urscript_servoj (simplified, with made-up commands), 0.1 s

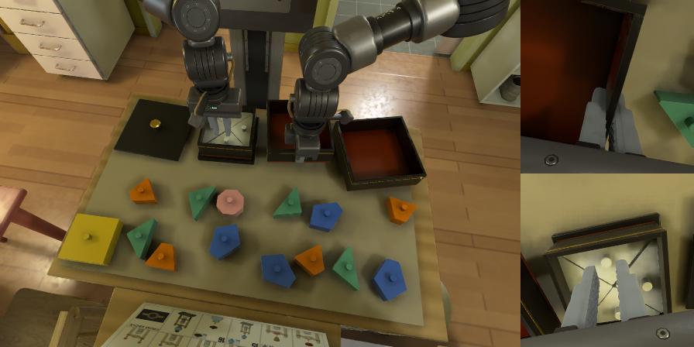R joints 119 5 -116 107 -58 19 11, 473 -38 120, 3 3 -100, 1 -100 -3, 18. L joints 110 21 -115 107 -67 13 89, 506 158 79, 1 -1 -100, 100 8 1, 5. Torso joints 641. Base. Camera 884 85 696, -46 -3 -89, -8 100 1
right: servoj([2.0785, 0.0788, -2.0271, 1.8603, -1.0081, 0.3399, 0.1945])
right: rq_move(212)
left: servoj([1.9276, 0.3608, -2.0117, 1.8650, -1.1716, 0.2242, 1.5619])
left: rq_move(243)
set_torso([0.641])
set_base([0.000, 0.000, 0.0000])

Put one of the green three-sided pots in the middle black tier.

right: servoj([2.0898, 0.1142, -2.0660, 1.7883, -1.0115, 0.3748, 0.0433])
right: rq_move(185)
left: servoj([1.9953, 0.3431, -1.9725, 1.8481, -1.2219, 0.3148, 1.5644])
left: rq_move(254)
set_base([0.000, 0.000, 0.0001])
